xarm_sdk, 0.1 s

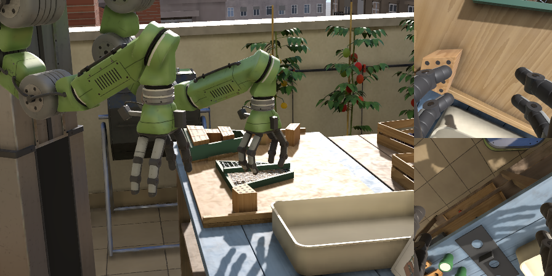R 397 -231 229, 0 0 -100, 0 100 0, 126, tips 18 -74 147, 18 74 147, -18 74 147, -18 -74 147. L 446 213 122, 0 0 -100, 47 88 0, 71, tips 18 44 146, 18 -43 146, -18 -44 146, -18 44 147. Base. Camera 950 -1197 613, -41 87 -27, 91 42 -3
right.set_servo_cartesian([396.8, -231.0, 229.1, -179.9, -0.2, -180.0])
right.set_gripper_position(850)
right.move_thumb(18.4, -73.8, 146.7)
right.move_index(18.4, 73.6, 146.7)
right.move_middle(-18.4, 73.6, 146.7)
right.move_ring(-18.4, -73.6, 146.7)
left.set_servo_cartesian([445.8, 212.9, 121.7, 179.7, -0.1, 152.0])
left.set_gripper_position(479)
left.move_thumb(18.5, 43.7, 146.3)
left.move_index(18.4, -43.4, 146.4)
left.move_middle(-18.4, -43.7, 146.3)
left.move_ring(-18.4, 43.9, 146.7)
base.move(0.0, 0.0, 0.0)

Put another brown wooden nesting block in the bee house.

right.set_servo_cartesian([396.7, -231.1, 229.2, -180.0, -0.1, -180.0])
left.set_servo_cartesian([425.2, 162.1, 120.2, 180.2, 0.1, 139.0])
left.set_gripper_position(482)
left.move_thumb(18.5, 44.6, 146.3)
left.move_index(18.4, -43.7, 146.4)
left.move_middle(-18.4, -44.8, 146.2)
left.move_ring(-18.4, 44.3, 146.7)
base.move(-0.1, -0.1, 0.0)
